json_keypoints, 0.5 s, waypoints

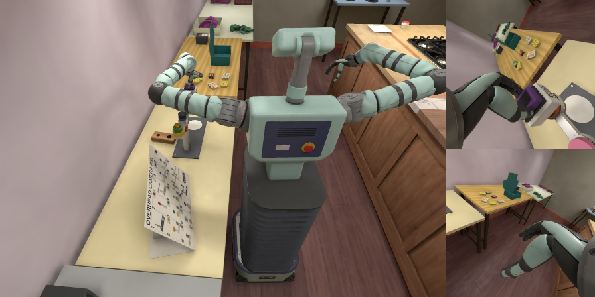R 412 -294 1167, -5 40 -91, 99 13 0, 71, tips 13 -3 105, 17 81 105, 3 81 105. L 524 449 1066, 1 21 -98, -99 10 2, 31, tips 12 -18 104, 16 -61 105, 3 -62 105. Base. Camera -711 260 1762, 71 0 -70, -1 -100 -1
{"right": {"points": [418.2, -341.8, 1277.1, 367.1, -299.5, 1167.2, 457.7, -287.9, 1167.5], "thumb": [12.7, -2.9, 104.5], "index": [17.3, 81.3, 105.2], "middle": [3.2, 80.9, 105.4]}, "left": {"points": [522.7, 423.3, 1183.6, 498.2, 451.5, 1066.7, 548.8, 446.2, 1065.9], "thumb": [11.9, -18.0, 104.2], "index": [16.0, -61.2, 104.8], "middle": [2.9, -61.7, 104.9]}, "base": [0.0, 0.0, 0.000]}

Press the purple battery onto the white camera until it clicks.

{"right": {"points": [418.3, -342.1, 1276.9, 366.9, -299.7, 1167.1, 457.9, -288.0, 1167.3], "thumb": [12.8, -3.1, 104.5], "index": [17.2, 81.5, 105.2], "middle": [3.3, 81.6, 105.4]}, "left": {"points": [522.9, 422.8, 1183.4, 496.1, 451.3, 1066.6, 551.1, 445.5, 1065.7], "thumb": [11.7, -15.5, 104.5], "index": [15.4, -64.2, 105.1], "middle": [2.8, -64.7, 105.2]}}
